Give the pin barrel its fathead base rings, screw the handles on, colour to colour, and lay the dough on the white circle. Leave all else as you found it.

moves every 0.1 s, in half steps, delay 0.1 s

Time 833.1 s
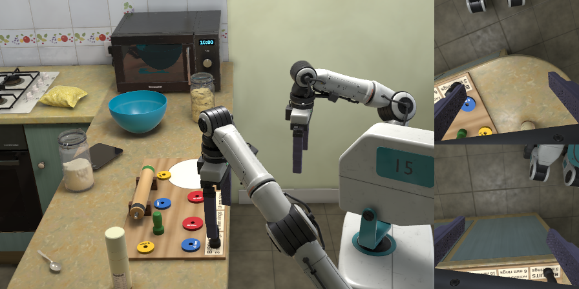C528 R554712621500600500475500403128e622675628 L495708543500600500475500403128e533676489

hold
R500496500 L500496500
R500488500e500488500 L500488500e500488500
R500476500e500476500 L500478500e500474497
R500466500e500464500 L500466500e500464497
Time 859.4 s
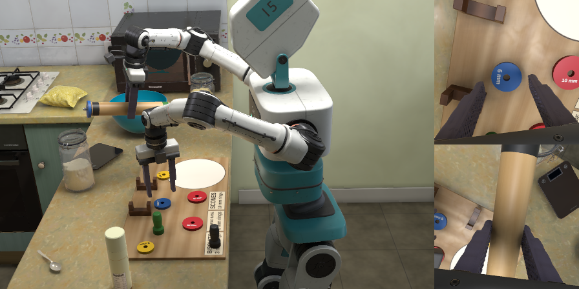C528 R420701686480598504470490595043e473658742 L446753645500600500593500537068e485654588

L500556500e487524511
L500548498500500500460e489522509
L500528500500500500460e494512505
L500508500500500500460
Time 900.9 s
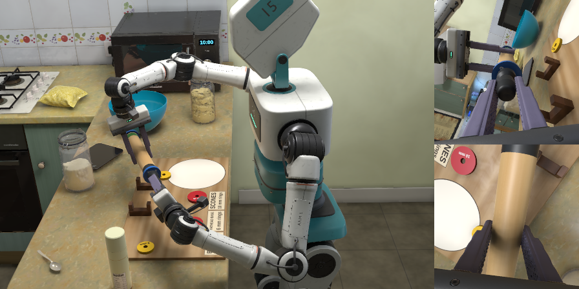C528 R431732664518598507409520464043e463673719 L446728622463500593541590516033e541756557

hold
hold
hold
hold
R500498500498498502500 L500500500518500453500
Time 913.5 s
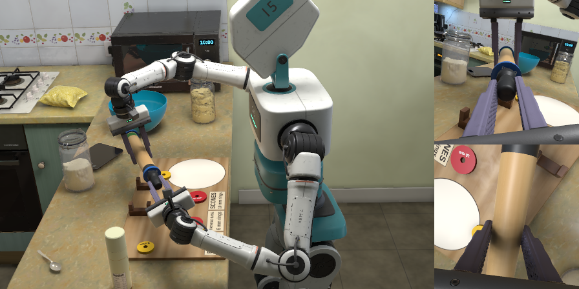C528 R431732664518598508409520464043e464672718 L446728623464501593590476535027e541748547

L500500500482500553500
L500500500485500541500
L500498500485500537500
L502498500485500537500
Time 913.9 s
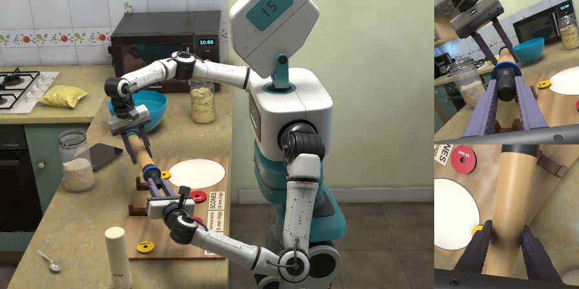C528 R431732664518598508409520464043e464672718 L446728623463501593590526535027e541752551

L502500500487500537500
L500500500487502537500
L500500500485502539500
L500498500485500539500
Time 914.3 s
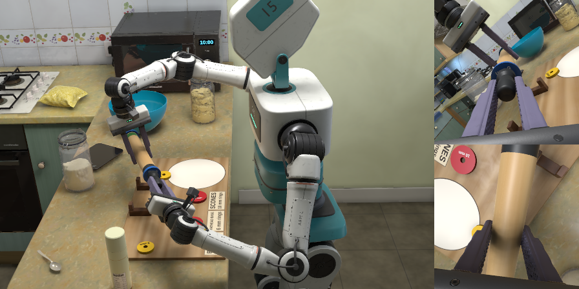C528 R431732664518598508409519464043e464672719 L446728623463500593579553531027e541753554

L502498500485500537500
R500496500500500498500 L500500500500500498500
R500498500
hold
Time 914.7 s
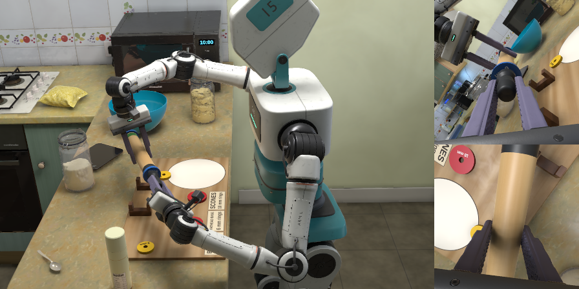C528 R431731664518598507409519464043e464672719 L446727623463500593569567527027e541754555

R500496498499500506500
R500496500
L502498500502500498510
R498498500498498504500
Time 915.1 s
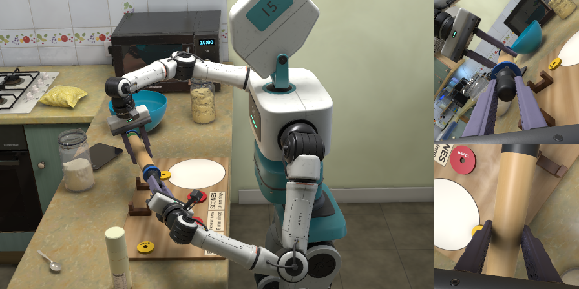C528 R431731664517598507409519464043e464672719 L446728623463501593571565528027e541754555

hold
L500500500
hold
hold
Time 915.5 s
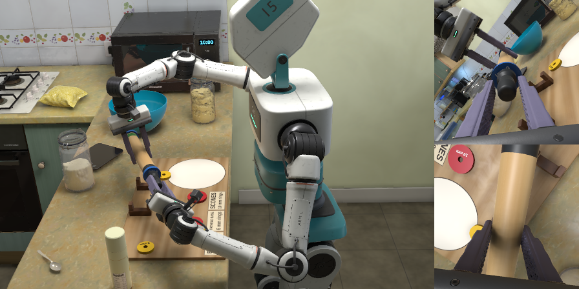C528 R431732664516599507409517463043e464672720 L446728623463500593571565528037e541754555

L515500465500500498523
R501500494500504500500 L528494432500500500535
R502518472499524508500 L530460426
R502540450497544518500 L525426438
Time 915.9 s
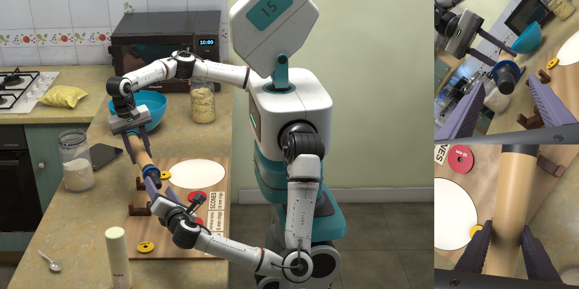C528 R431732663516599506408517464043e464672720 L449727616463500593571564528072e544753552

R499564446496552522500 L517420459
R498578450496548520500 L510432477
R501576470497528512500 L503460490
R501562490 L500486498
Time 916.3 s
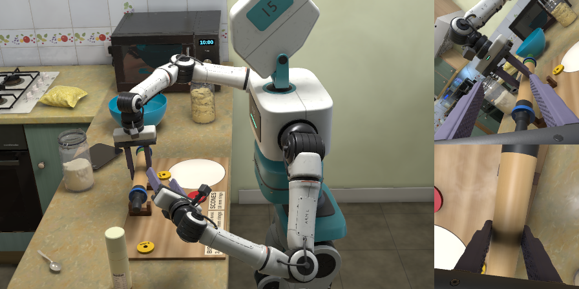C528 R431743654504600502400504495043e463676718 L452713607463501593571565528072e544746544

R500546500500502500500
R500534500
R502520500
R500510500500500500517
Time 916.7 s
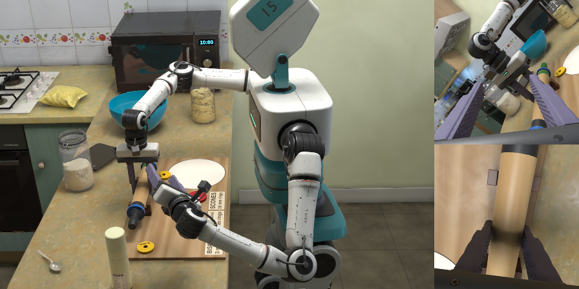C528 R431757651501600501400501503043e462681718 L452710606463500593571565528072e543746544

R500504500
hold
L500500498
hold
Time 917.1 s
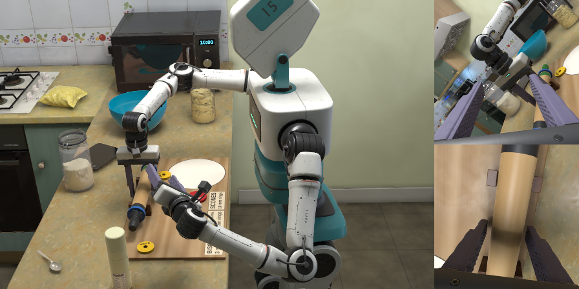C528 R431758651501600500400501503060e462682718 L453710606463500593571565528072e544746544

hold
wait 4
L498500500
hold
hold
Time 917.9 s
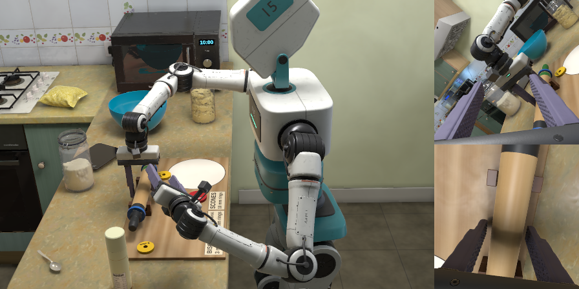C528 R431759651501600501400501503060e462682718 L453710606463500593571565528072e544746544

hold
R500462500
R500426504500498500540
R496410528500494500540
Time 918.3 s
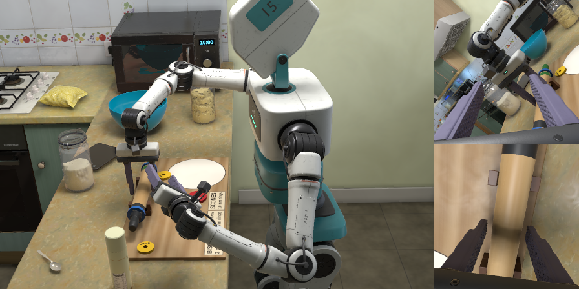C528 R431753651501600500400501503060e462681718 L452710606463500593571565528072e543746544

R491416555500490500540
R486442589500484502540
R484470613502480502535e518484592
R484484623502478502500e524490594
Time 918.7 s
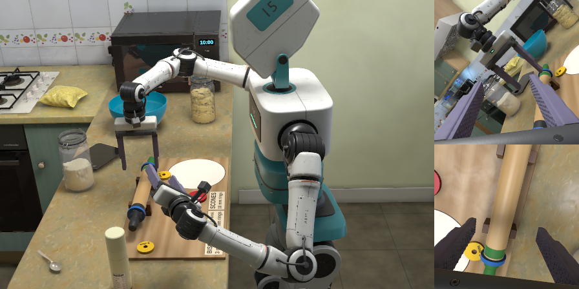C528 R429738666500600500400500493105e464673729 L452710605463500593571565528072e543746544

R484486623502478500500
R482484623502478500500
R482484623504478502500
R484484623504478502500
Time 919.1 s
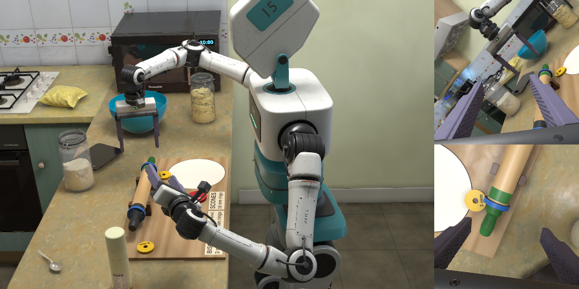C528 R425735693498600501403498477108e471672749 L452710606463500593571565528072e543746544

R484484623504478500500
R484484621502478500500
R484484621502478502500e542502554
R482484623504478502500e540500546
